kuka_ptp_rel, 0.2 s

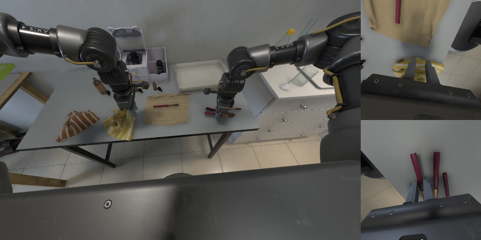R joints 100 33 -116 115 -68 -1 95, 467 -235 35, 1 0 -100, 97 -25 1, 13. L joints 109 24 -115 114 -68 9 88, 477 180 98, 1 1 -100, -100 -1 -1, 24. Torso joints 625. Base. Head -5 58. Camera 119 -6 557, 53 -5 -85, -9 -100 0

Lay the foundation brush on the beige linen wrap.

R: PTP_REL {A1 1.07, A2 -1.18, A3 0.92, A4 0.17, A5 -0.74, A6 1.34, A7 0.45}
R: GRIP(6.8)
L: PTP_REL {A1 -0.01, A2 0.05, A3 -0.01, A4 -0.01, A5 0.02, A6 -0.01, A7 -0.05}
